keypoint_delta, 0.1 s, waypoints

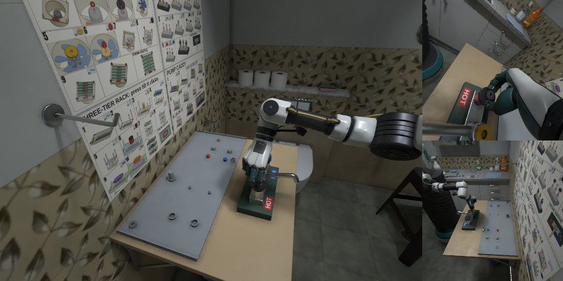R 143 508 526, 0 100 0, -51 -1 -86, 26, tips 14 26 125, 24 67 126, 6 67 125, -10 40 66, -22 39 60. Base. Camera 638, -2 55 84, 100 3 0

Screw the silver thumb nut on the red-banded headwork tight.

R500500500495500491505500509t501506500i500493500m500496501r500499499l501499498 B500501500
